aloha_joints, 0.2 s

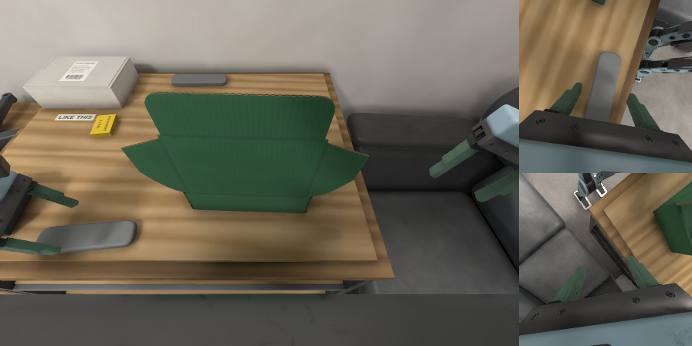R joints 111 80 -76 120 106 -89 65, 397 -345 968, -4 27 -96, 42 88 23, 76. L joints 145 98 -124 126 104 -71 122, 350 370 894, 6 -43 -90, -99 -11 -2, 81. Torso joints 397. Base. Head 0 55. Camera 190 0 1290, 57 0 -82, 0 -100 0
[2.527, 1.705, -2.160, 2.203, 1.816, -1.246, 2.130, 0.74, 1.946, 1.396, -1.322, 2.098, 1.857, -1.555, 1.143, 0.69, 0.397, 0.000, 0.000, 0.000, -0.001, 0.959]

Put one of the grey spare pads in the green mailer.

[2.483, 1.692, -2.192, 2.188, 1.790, -1.182, 2.106, 0.74, 1.946, 1.395, -1.322, 2.097, 1.857, -1.555, 1.144, 0.69, 0.397, 0.000, 0.000, 0.000, -0.003, 0.959]
